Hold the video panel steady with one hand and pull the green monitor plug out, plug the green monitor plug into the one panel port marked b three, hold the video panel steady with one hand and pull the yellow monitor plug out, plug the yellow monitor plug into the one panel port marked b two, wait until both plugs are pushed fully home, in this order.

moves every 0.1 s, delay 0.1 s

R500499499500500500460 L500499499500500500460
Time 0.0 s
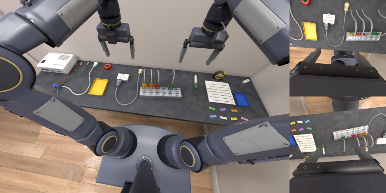C561 R558578337500600500401500513110e580532264 L474577347500600500599500487110e435532280

R502507499499504502460 L506503498501500500460
R506519500496510505460 L515509496503500500460
R509525500495514506460 L523513495504499500460
R508524500494515507460 L528514494505499499460
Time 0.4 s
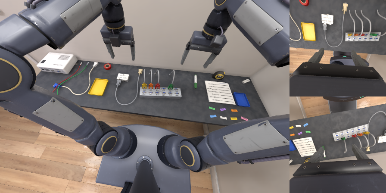C561 R560583338495600496403496523087e581533264 L478580347500600503599500487083e436532280

R508521500494515507460 L531515492506499499461
R507519501494515507460 L532515492507499499500
R507518500495515507460 L532515492507499499500
R507518500495515507463 L533515491508499499500
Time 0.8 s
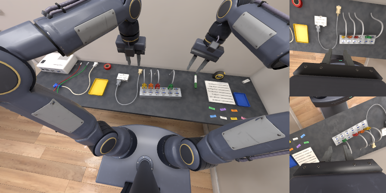C561 R563592338483598489411490545030e582533266 L491587344501599511599501488037e437531280

R507517500494515507500 L532514491508499499500
R506516501494515507500 L532514491508499499500
R506516501494515508500 L533514491509499499500
R506516501495515508500 L532514491509499499500
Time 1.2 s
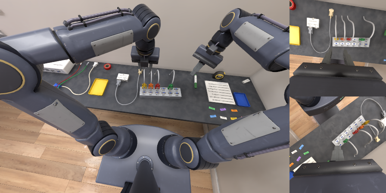C561 R566600339470595486425486564000e584535269 L505593341501597523600501490037e441531281

R506516501495515507500 L532514491509499499500
R505515501494515507500 L531514492509498499500
R505515501494515507500 L531514492509498498500
R505515501494515507500 L531514492508499498500
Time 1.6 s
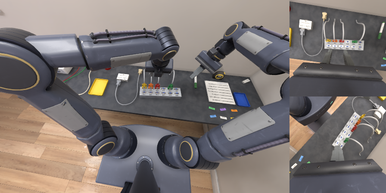C561 R568607340457589486443485581000e585536271 L519600337501593536600501493037e448530283

R505515501494515507500 L532515493508499499500
R505516502495514507500 L530516494508499499500
R505517502495514507500 L529517495508499499500
R504517502494515506500 L529518496507499499500
